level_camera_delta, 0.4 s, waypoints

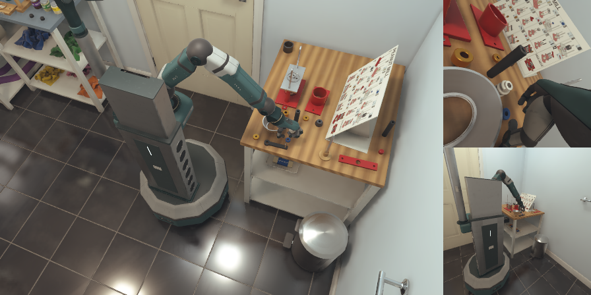R 233 1336 829, -1 98 -21, 100 0 -2, 22, tips 17 21 106, 17 73 108, 6 44 75. Base. Camera 2125, -5 86 51, 100 6 0

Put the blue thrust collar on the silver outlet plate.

R500532502500500500499t501500500i500500500m500500500 B500500500
